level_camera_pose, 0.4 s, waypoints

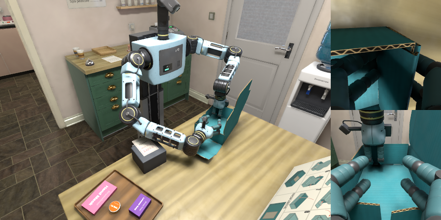R 237 566 744, 59 4 81, 81 -1 -59, 43, tips 18 -30 131, 19 29 131, -19 30 131, -19 -31 131. L 328 637 926, 17 96 24, 57 -29 77, 16, tips 19 17 130, 19 -16 129, -19 -16 129, -19 16 129. Base. Camera 663, -1 55 83, 100 1 0
R559642436559504581581499441043t500500500i500500500m500500500r500500500 L582659481517596524557471577016t500500500i500500500m500500500r500500500 B500500500

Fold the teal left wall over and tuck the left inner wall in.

R559643436559502581581500441044t500499500i500501500m500501499r500501500 L582660482517596524557471577016m500501500r500497499
